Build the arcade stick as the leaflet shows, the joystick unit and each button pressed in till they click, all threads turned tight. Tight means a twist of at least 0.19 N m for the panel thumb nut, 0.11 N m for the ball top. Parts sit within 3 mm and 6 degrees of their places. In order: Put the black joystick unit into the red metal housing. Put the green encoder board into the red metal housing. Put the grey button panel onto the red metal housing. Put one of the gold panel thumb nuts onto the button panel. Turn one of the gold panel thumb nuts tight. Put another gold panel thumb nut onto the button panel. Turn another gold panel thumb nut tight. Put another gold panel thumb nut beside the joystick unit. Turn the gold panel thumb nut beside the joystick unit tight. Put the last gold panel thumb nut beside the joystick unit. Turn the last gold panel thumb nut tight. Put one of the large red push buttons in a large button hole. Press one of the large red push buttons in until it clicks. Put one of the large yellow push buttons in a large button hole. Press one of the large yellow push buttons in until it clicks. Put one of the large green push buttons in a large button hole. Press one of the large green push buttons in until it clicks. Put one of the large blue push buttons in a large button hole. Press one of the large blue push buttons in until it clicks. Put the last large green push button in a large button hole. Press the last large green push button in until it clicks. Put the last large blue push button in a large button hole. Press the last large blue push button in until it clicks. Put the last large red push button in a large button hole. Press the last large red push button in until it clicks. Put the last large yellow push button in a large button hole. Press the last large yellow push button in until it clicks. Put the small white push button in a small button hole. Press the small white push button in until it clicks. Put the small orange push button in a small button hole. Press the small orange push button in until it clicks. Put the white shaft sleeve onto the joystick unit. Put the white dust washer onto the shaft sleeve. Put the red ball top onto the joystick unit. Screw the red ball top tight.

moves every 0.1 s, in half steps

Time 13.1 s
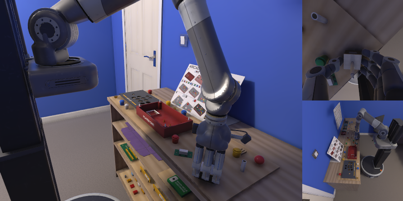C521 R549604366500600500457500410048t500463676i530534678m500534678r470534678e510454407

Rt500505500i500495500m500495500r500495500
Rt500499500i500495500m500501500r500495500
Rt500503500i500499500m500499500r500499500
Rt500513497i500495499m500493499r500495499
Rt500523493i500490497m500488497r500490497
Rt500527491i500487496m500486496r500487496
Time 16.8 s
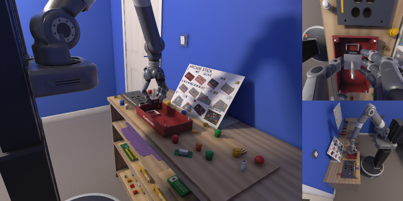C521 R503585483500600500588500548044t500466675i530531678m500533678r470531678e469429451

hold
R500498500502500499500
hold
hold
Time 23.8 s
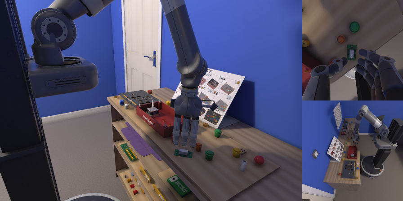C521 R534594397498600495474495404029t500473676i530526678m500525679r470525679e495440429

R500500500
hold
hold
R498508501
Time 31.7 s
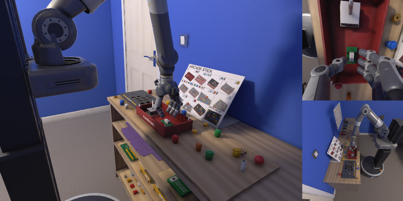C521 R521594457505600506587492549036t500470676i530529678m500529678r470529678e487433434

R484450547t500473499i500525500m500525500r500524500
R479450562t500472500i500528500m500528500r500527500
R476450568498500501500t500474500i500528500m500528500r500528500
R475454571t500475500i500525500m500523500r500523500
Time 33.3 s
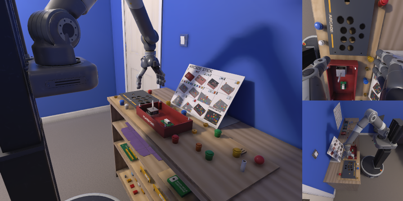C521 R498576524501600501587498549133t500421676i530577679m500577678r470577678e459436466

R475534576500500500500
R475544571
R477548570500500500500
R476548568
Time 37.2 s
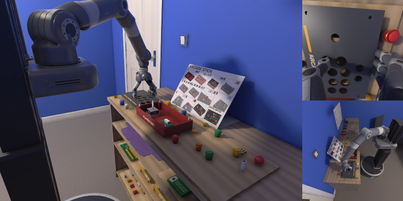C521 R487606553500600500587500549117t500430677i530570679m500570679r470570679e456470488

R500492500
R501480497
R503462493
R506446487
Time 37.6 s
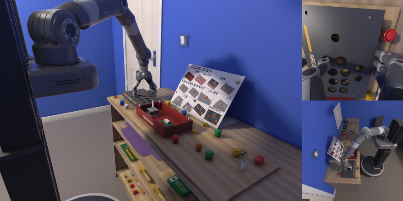C521 R487602553500600500587500549117t500430677i530570679m500570679r470570679e456466487

R514440468
R522442452
R527446440
R530448433
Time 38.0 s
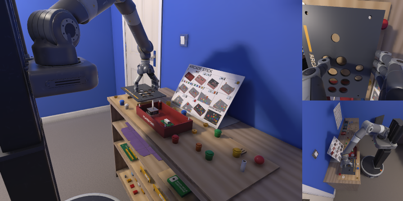C521 R491590543501600501587499549117t500430677i530570679m500570679r470570679e457453480

R530450430
R530454430
R531464428
R533476424
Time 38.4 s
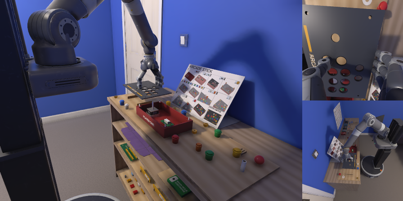C521 R498581528501600501587499549117t500430677i530570679m500570679r470570679e460440470

R536488420
R535494418
R535498418
R538498419
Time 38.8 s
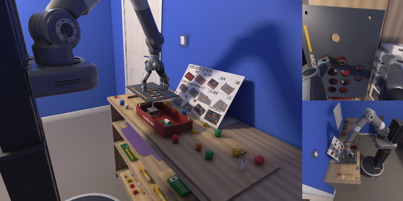C521 R505579512500600501587499549117t500430677i530570679m500570679r470570679e465434461

R537498417
R537496417
R537498417
R535498418
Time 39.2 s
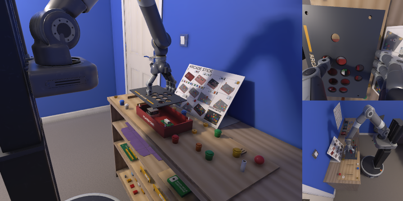C521 R514579492500600501587499549117t500430677i530570679m500570679r470570679e471430452

R532504422497500502500
R530508430
R523510449
R514508468
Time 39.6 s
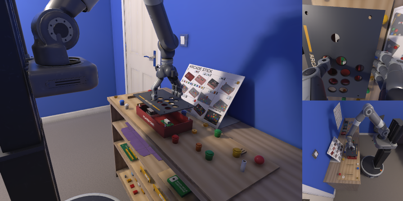C521 R521581477500600500587500549117t500430677i530570679m500570679r470570679e477430445

R505504485
hold
R500498500
hold
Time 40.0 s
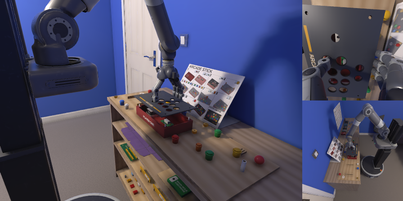C521 R521582475500600500587500549117t500430677i530570679m500570679r470570679e478430444

hold
R500502500
R500508500
R500516500498498501500
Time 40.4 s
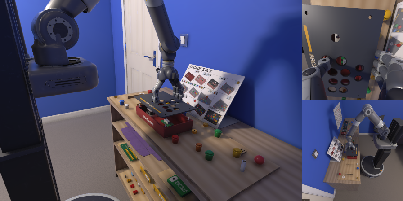C521 R521584475500600499587501549117t500430677i530570679m500570679r470570679e478431445

R500524500
R500530500
R500534500
R500532500
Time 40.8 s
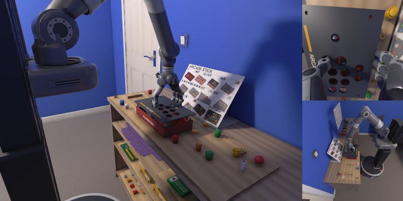C521 R522591475499600499587501550117t500430677i530570679m500570679r470570679e481435447

R500526500
R500520500
R497516499
R500512500
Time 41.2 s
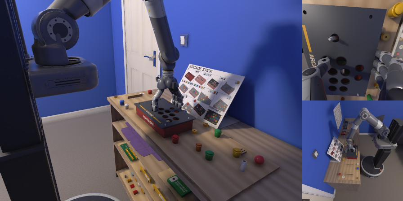C521 R521596475499600499587501550117t500430677i530570679m500570679r470570679e484439449

R500512500
R499508498
R500504500
R500500500
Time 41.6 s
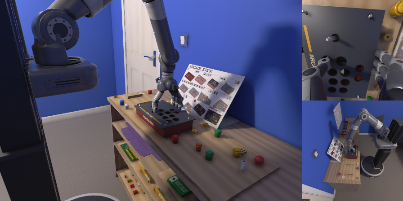C521 R522598475499600499587501550117t500430677i530570679m500570679r470570679e485441450

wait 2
R500500500500498500500t500513501i500494501m500493501r500493501
Rt500501500i500500501m500500501r500500501
Rt500499500i500501500m500502500r500502500
Rt500498500i500502500m500502500r500503500
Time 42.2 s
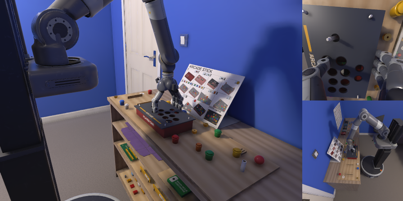C521 R522598475500600499586501550122t500427677i530573679m500572679r470572679e485441450

Rt500497500i500503500m500503500r500503500
hold
Ri500501500m500501500r500500499
Rt500497500r500500499
Rm500501499r500501499
Rt500498499i500501499
Rt500499499r500502500
Rt500499499
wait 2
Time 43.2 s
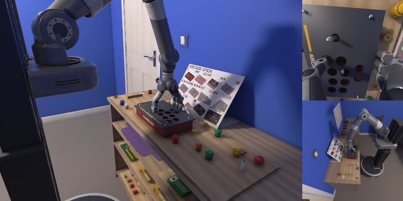C521 R522598475499600499586501551129t500423676i530575678m500575678r470576678e485441450

hold
R500498500
R500492500
R501486502
R500476500
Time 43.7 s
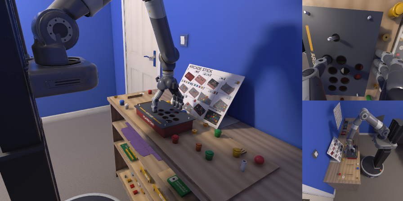C521 R522595475500600499586501551129t500423676i530575678m500575678r470576678e484440449

R500470500
R502474499
R502482499
R500490500
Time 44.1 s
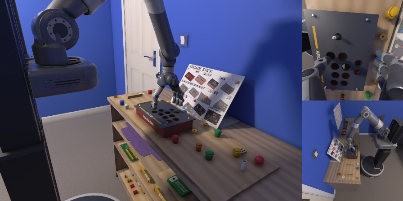C521 R522590475500600499586501551129t500423676i530575678m500575678r470576678e482436448

hold
hold
hold
Rt500499500i500503500m500501500r500503500
Rt500495501i500515497m500505501r500512498
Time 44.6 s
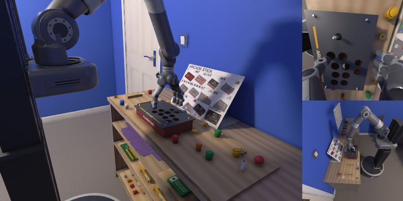C521 R522590475499600499586501551131t500422676i530577678m500576678r470578678e481436447

Rt500491502i500533490m500510501r500530491
Rt500487500i500535486m500512500r500542482
Rt500492500i500532482m500509499r500530485
Rt500494499r500515490
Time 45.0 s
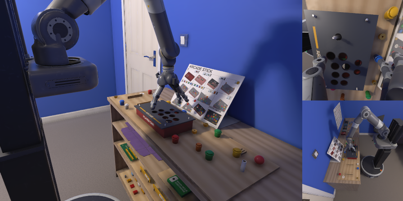C521 R522590475499600499586501551152t500410677i530618662m500589678r470618663e481436447

Ri500510493m500502500r500505495
Ri500503498r500507493
Ri500502499
R505498497500496500500t500508500m500490500
R513492494500488500500t500512500m500488500
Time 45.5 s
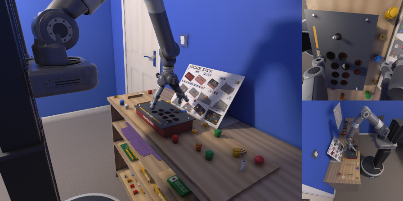C521 R522590475500600499586501552152t500409676i530625656m500588679r470619662e482436447

R526488489500474500500t500511499m500489499
R542488481500458500500t500509499m500489499
R554492477500448500500t500507500m500488500
R562498474500444500500t500507500m500487500
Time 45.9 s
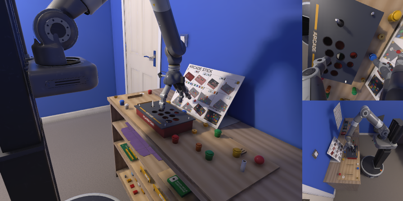C521 R531588472500600499567501574125t500423676i530625657m500571678r470619662e486436441

R562500472501442502500t500507499m500487500
R562500472501440502500t500507499m500488500
R563500473502440499500t500508499m500487500
R562500474502442499500t500508500m500487500
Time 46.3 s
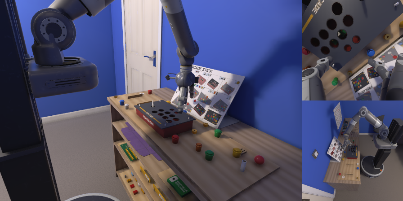C521 R545588466500600499526501596102t500431676i530625657m500556678r470619662e495440431

R561500473500442500500t500509500m500488500
R562500474500442500500t500510500m500488500
R562502474502442499500t500510500m500488500
R562508474502442499500t500510500m500488500
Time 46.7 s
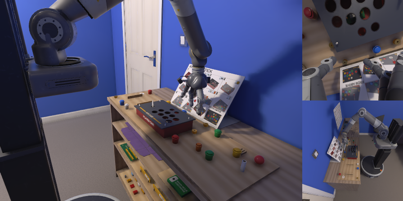C521 R558588460500600500481500598076t500441676i530625657m500541678r470619662e503447422

R559516474500444500500t500510500m500488500
R556526476500446500500t500512500m500495500
R545528482500456500500t500512500m500495500
R531520486500470500500t500512500m500498500
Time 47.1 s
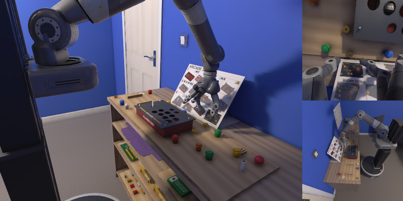C521 R570593455499600500444500583054t500453676i530625657m500531678r470619662e510457415

R516512492502484499500t500512500
Rt500512500
R501500502t500505499i500499501m500490498r500505496
Rt500502500i500499500m500499500r500506495
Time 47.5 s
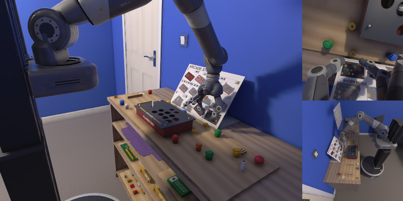C521 R572594454500600500438500579039t500466676i530625657m500527678r470619662e511459414

Rt500504499m500496499
Rt500503500i500501499m500504501
Ri500503497
R498504501i500503497
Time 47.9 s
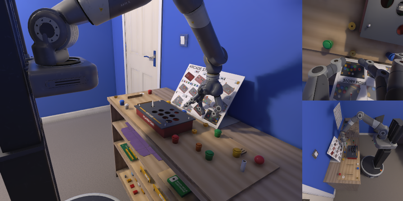C521 R572594454500600500439500579036t500468675i530621660m500527678r470624657e511459414

R497512499i500505496
R496526500m500501500
R496540500i500505496
R496546500
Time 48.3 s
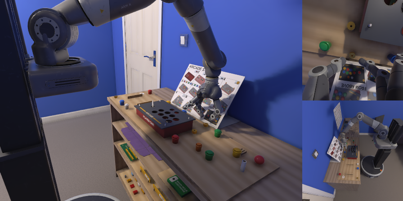C521 R572600454500600500439500579037t500469675i530623658m500529678r470625657e512462415

R500544500
R500534500t500504500m500495500
R499522498500498500500
R500510500
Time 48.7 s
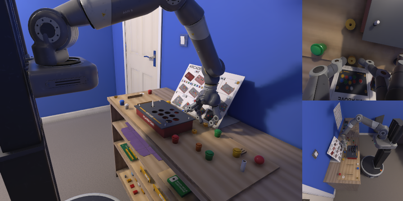C521 R571607454499600500438500578031t500471675i530625657m500525678r470625657e514468416

Rt500504500m500495500
R500500500499502498500m500495500
Rt500504500m500495500
Rt500504500m500495500
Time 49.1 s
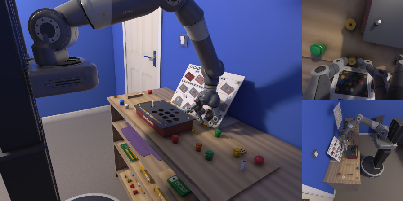C521 R572608454500600500439500579022t500474675i530625657m500520678r470625657e514468416

Rt500499500m500495500
Rt500501500i500499501m500497499
R500494500t500504499i500496503m500493497r500497502
R500484500t500508497i500493506m500489495r500493506
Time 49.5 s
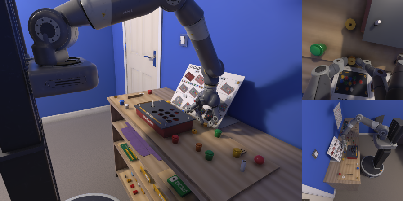C521 R572607454500600500439500579020t500475676i530624658m500518678r470624658e514468416

R497464499500496500500i500493506m500490496r500493506
R495440499500494500500t500508498i500492506r500492506
R491422496501490502500i500492506m500490496r500492506
R484418496501482502500i500492506r500492506
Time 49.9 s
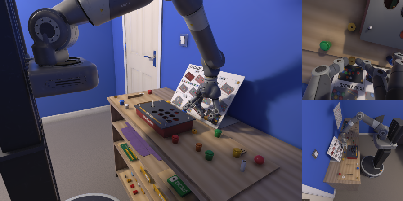C521 R570595454500600500435500576019t500476675i530614666m500518678r470614666e511458414

R473434493500466500500i500492505r500492505
R459458490498448501500i500492505r500492505
R447480485498434501500
R440492482501426502500i500493504r500494503
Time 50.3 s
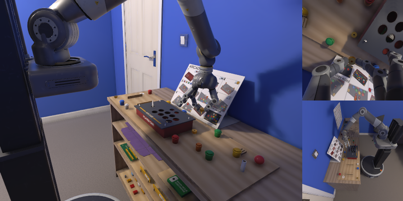C521 R562585452501600500412501547019t500476676i530605672m500518678r470605672e506447408

R439498483501424502500
R440500485500426500500
R449500489500438500500i500497501r500495502
R464500491498456501500
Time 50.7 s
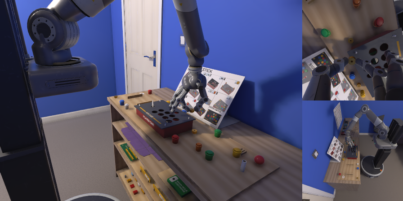C521 R549585448501600500400501494019t500476676i530599675m500518678r470599674e503442402

R481500495499476503500i500498501r500495502
Ri500497501
R499500498
hold
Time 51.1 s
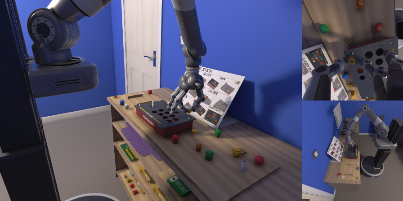C521 R547585447500600500401500483019t500476676i530595676m500518678r470595676e502441401

R500500500500500500500
R500502500
R500508496
R500514493
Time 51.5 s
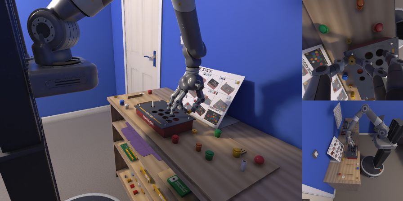C521 R546586447500600500402500483019t500476676i530595676m500518678r470595676e503442400

R501522490
R501524490
R500522493
R499518498
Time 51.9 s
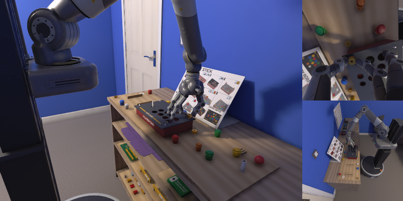C521 R547591445500600500401500483019t500476676i530595676m500518678r470595676e505445400

R500512500
hold
hold
R500502500499528498500
